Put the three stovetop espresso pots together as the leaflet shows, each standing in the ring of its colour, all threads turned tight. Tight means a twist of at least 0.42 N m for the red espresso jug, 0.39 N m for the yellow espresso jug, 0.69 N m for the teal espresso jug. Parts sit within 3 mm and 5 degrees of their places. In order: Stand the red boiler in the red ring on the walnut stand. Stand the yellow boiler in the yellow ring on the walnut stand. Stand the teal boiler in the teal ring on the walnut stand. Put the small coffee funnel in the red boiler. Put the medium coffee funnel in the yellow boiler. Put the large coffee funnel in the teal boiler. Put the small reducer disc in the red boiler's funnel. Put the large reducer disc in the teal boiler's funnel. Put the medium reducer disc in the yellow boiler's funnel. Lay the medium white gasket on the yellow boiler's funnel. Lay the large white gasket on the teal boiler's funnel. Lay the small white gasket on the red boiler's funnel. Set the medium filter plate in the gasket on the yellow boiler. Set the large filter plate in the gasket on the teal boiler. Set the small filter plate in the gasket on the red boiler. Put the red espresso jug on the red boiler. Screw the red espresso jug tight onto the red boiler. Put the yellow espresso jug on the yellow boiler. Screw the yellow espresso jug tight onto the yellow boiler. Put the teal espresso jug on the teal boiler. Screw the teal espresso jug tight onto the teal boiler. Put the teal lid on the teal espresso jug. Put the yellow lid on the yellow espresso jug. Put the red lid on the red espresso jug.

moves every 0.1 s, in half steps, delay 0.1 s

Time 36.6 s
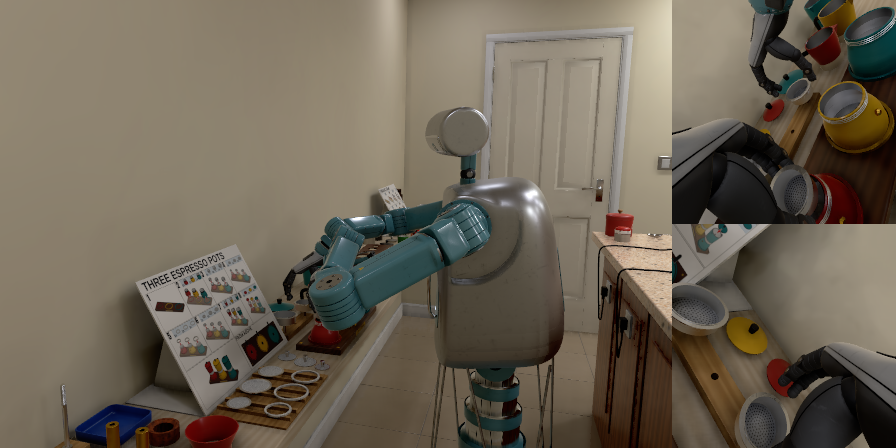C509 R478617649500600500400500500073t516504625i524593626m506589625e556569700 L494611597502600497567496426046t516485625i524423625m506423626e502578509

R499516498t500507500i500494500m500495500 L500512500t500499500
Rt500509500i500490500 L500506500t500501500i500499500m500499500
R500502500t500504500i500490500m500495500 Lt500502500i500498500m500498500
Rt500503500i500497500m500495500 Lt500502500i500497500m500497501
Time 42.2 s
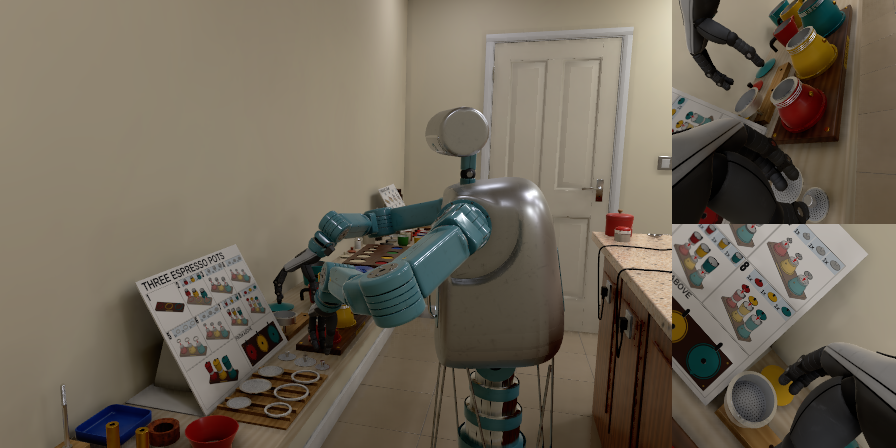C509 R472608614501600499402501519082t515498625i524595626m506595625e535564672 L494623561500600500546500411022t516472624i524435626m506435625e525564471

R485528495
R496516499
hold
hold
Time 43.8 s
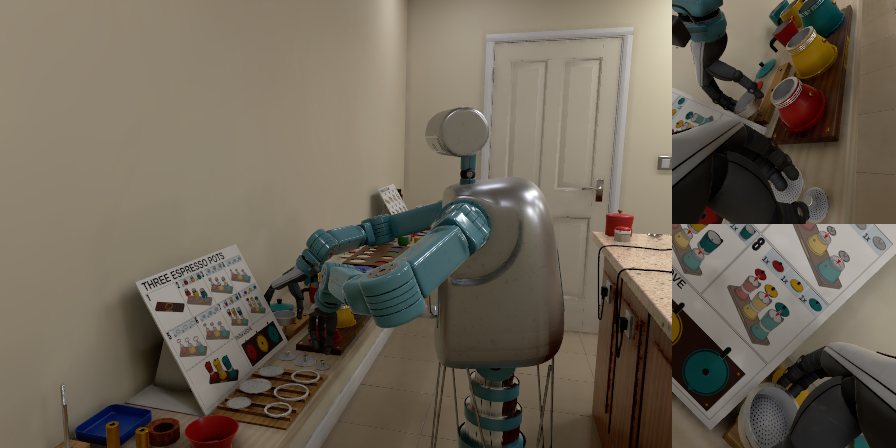C509 R466619612499600500403499524071t515504625i524589626m506589625e534570665 L494623561500600500546500411022t516472624i524435626m506435625e525564471

hold
R500498500m500499500
R500486500
R500468500
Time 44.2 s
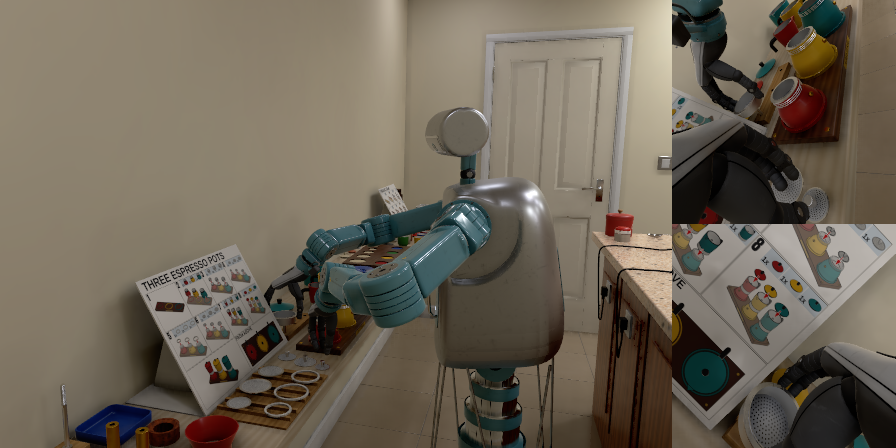C509 R466618612499600500403499524071t515504625i523590626m506590625e534569665 L494623561500600500546500411022t516472624i524435626m506435625e525564471

R500446500
R503430503e493460509
R516414515500498500500e498452529
R534408534500494500500
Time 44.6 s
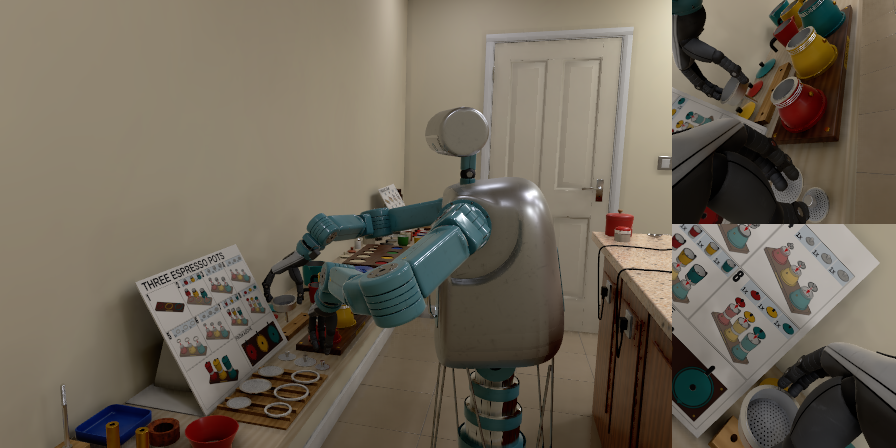C509 R466606612499600500403499524071t515504625i523590626m506590625e533564666 L493623561500600500546500411022t516472624i524435626m506435625e525563471

R558432560499490498500
R576462581499488498500
R587480592501486497500
R589486593501486497500e574496609
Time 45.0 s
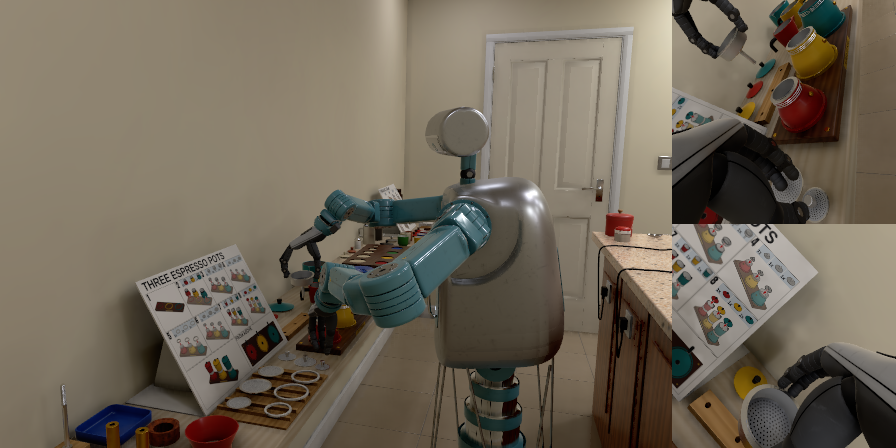C509 R480593626499600499401499516071t515504625i523590626m506590625e539559682 L494623562500600500546500411022t516472624i524435626m506435625e525563471

R591490592501486497500e585494605
R591490592499486498500e600494598
R591492592499486498500e611494587
R588496589501486497500e623490581
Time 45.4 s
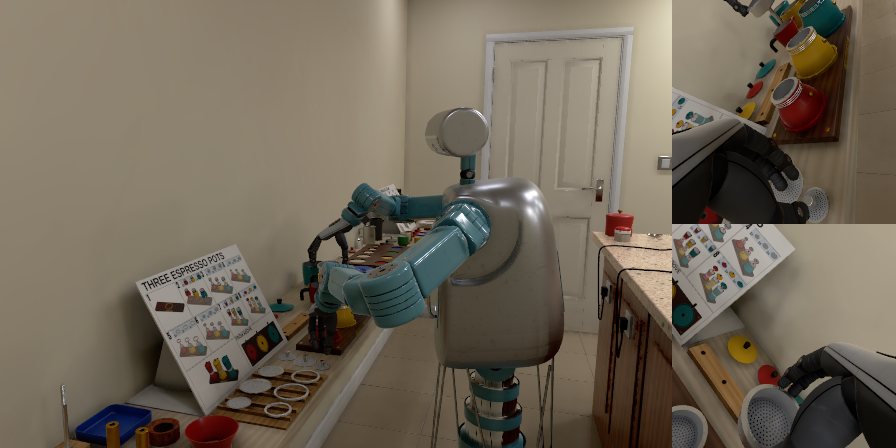C509 R499590646499600499400499506071t515504625i523590626m506590625e557558705 L493623562500600500546500411022t516472624i524435626m506435625e525564471

R578512580501488497500
R564528564501490497500
R537546538499494498500
R511558513
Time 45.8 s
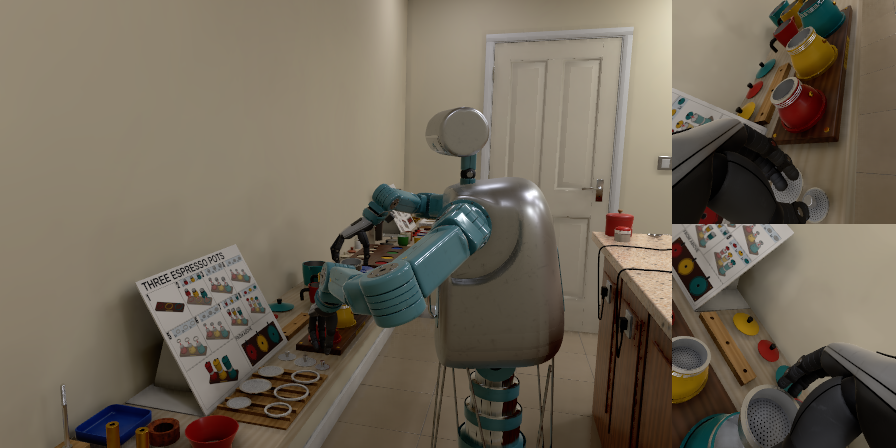C509 R515593661499600500400499497071t515504625i523590626m506590625e583557718 L494623562500600500546500411022t516472624i524435626m506435625e525563471

R501556502
R500546500
R500526500
R500508500
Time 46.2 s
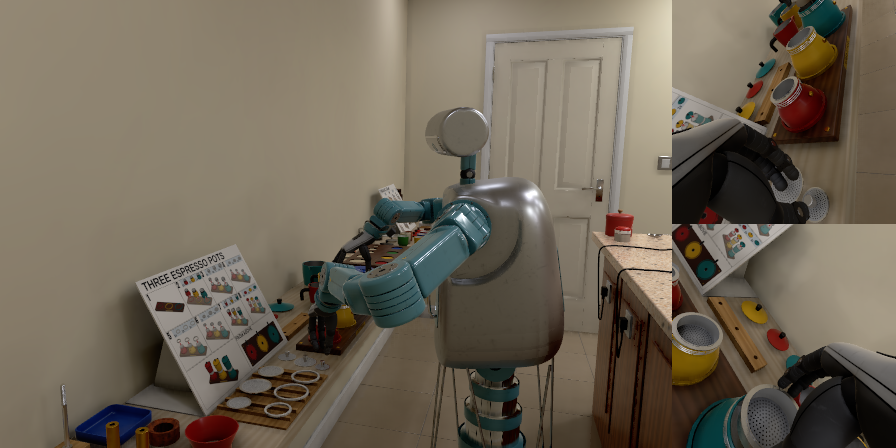C509 R515604662500600500400500497071t515504625i523590626m506589625e588561719 L494623561500600500546500411022t516472624i524435626m506435625e525564471

hold
Rm500498500
R500500500t500503500i501497500m500497500
Rm500497500
hold
Rt500499500i500502500
R498500501500496500500t500499500i500502500 L500504500
